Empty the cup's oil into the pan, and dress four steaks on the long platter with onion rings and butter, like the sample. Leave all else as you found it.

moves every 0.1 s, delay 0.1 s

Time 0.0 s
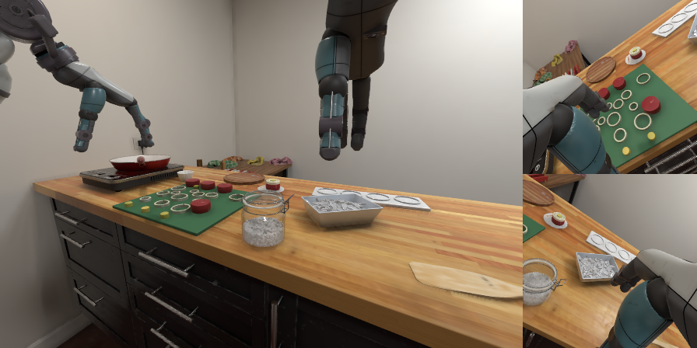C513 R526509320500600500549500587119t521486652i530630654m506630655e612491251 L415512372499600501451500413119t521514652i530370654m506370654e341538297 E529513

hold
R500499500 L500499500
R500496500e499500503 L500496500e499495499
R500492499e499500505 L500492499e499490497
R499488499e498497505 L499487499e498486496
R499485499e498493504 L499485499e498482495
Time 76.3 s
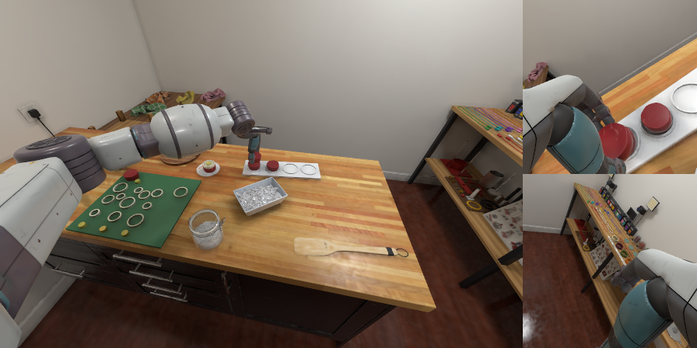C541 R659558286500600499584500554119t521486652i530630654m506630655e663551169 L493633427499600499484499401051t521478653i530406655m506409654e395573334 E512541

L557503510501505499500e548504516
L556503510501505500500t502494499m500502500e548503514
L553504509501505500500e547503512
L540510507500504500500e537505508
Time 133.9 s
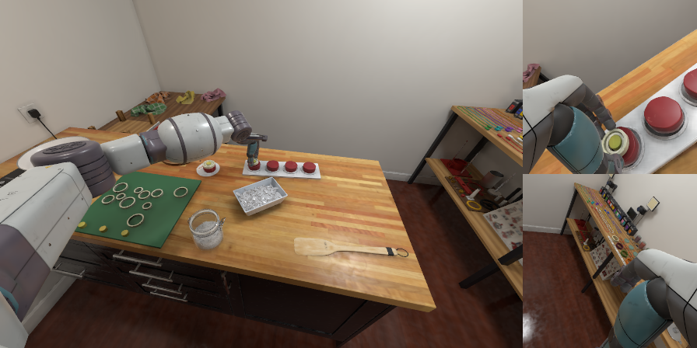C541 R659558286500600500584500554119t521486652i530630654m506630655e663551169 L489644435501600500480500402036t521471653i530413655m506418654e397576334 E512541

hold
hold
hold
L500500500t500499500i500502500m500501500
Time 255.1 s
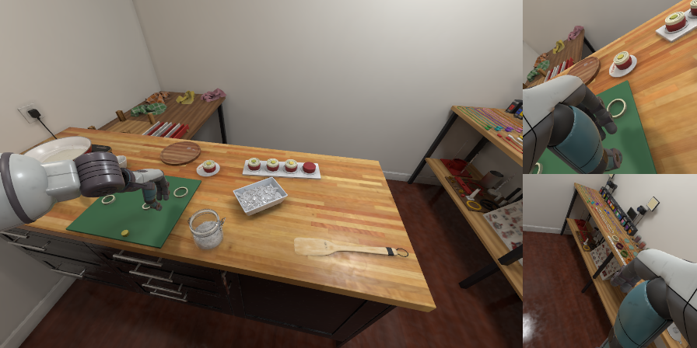C541 R659558286500600500584500554119t521486652i530630654m506630655e663551169 L411634361500600500501500400024t521464653i530420655m506420654e329549258 E512541

L448501470500497500500e492492439
L451506471499497500500e496495446
L456513474499497500500e498492456
L472520483e500496477
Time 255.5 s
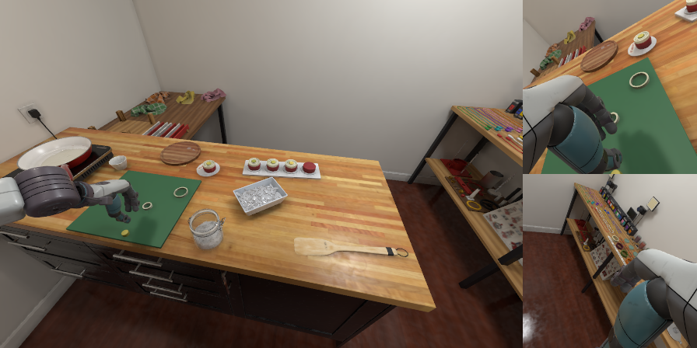C541 R659558286500600500584500554119t521486652i530630654m506630655e663551169 L390635349500600500505500400024t521464653i530420655m506420654e326546233 E512541

L487522493
L497517499
hold
hold
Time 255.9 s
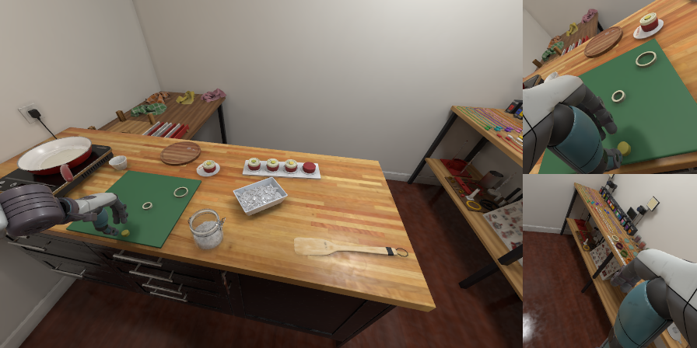C541 R659558286500600500584500554119t521486652i530630654m506630655e663551169 L382643344501600500507500400024t521464653i530420655m506420654e326545228 E512541

L500499499
hold
hold
L500508501
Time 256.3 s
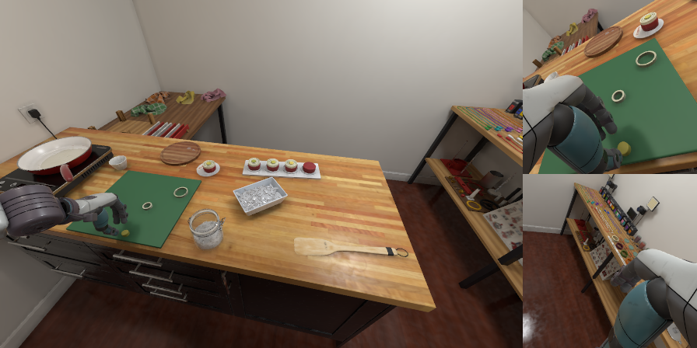C541 R659558286500600500584500554119t521486652i530630654m506630655e663551169 L382643344500600500507500400024t521464653i530420655m506420654e326545228 E512541

L501516501
L501520500
L500519500
L500514500
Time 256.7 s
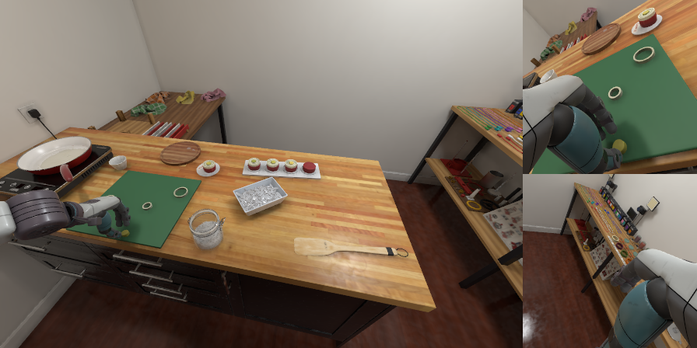C541 R659558286500600500584500554119t521486652i530630654m506630655e663551169 L383648344500600500507500400024t521464653i530420655m506420654e326545230 E512541

L500510500
hold
hold
hold
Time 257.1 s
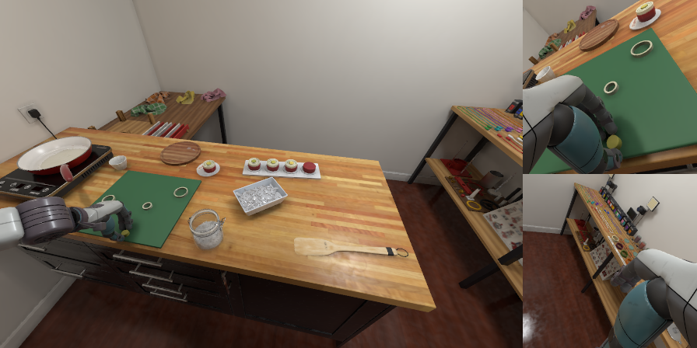C541 R659558286500600500584500554119t521486652i530630654m506630655e663551169 L383652344501600500507500400024t521464653i530420654m506420654e326546233 E512541

hold
L500501500t500498500i500503500m500503500
L500501500501500501500t500496500i500504500m500504500
Li500505500m500505500
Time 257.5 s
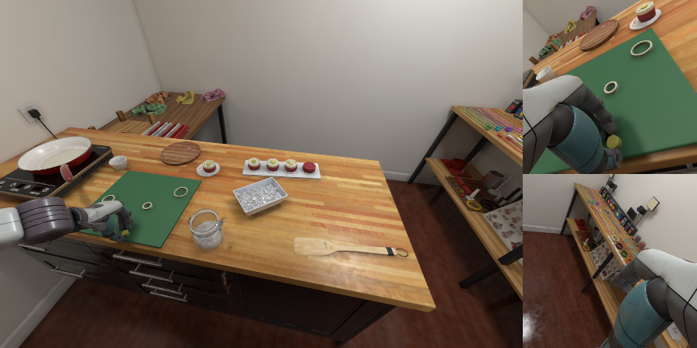C541 R659558286500600500584500554119t521486652i530630654m506630655e663551169 L383652344501600500507500400022t521463653i530421655m506421654e326546233 E512541

Lt500496500i500505500m500505500
Lt500501500i500501500m500505500
Li500499500m500505500
Lm500505500
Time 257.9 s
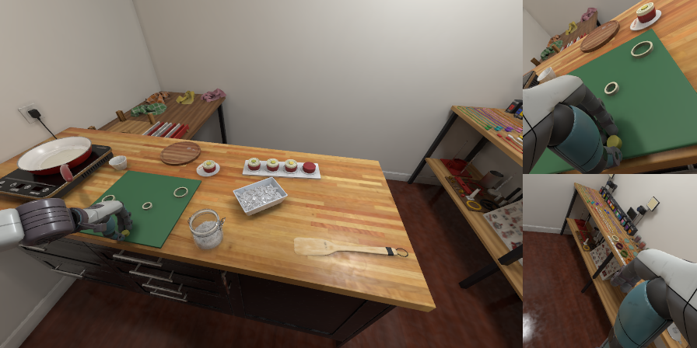C541 R659558286500600500584500554119t521486652i530630654m506630655e663551169 L383652344500600501507501400016t521462653i530424655m506427654e326546233 E512541

Lm500505500
Lm500505500
Lt500498500i500501500m500499500
Lt501495499i500503499m500500499
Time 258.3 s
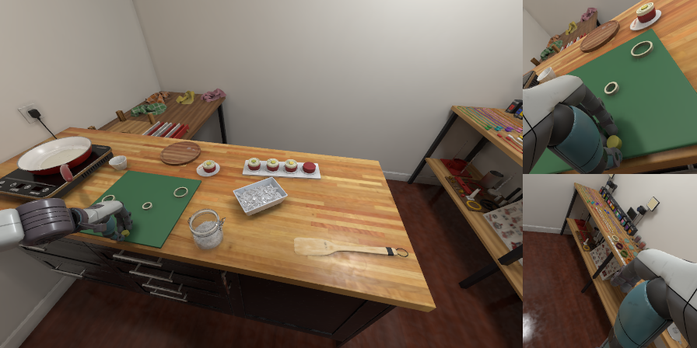C541 R659558286500600500584500554119t521486652i530630654m506630655e663551169 L383652344500600501507501400015t521463653i530423655m506433654e326546233 E512541

hold
hold
hold
hold
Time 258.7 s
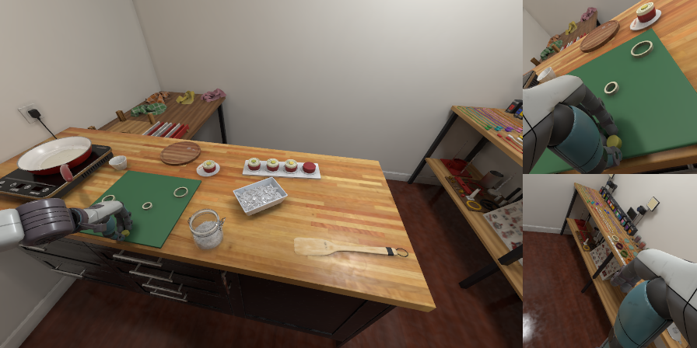C541 R659558286500600500584500554119t521486652i530630654m506630655e663551169 L383652344500600501507501400013t521461653i530424654m506433654e326546233 E512541

L500489500
L502476500
L509462504e500499490
L519457509499501500500e500501501
